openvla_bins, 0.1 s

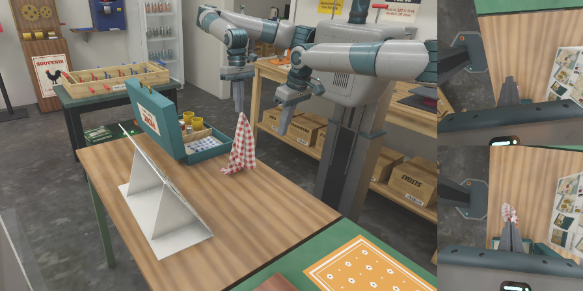R 81 -143 1173, 7 94 34, -86 23 -46, 2. L 213 -49 1009, -13 79 60, -77 29 -56, 0. Base. Camera 1526, 2 -88 -48

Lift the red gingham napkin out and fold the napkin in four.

128 128 128 128 128 128 1 128 128 128 128 128 128 0 128 128 128
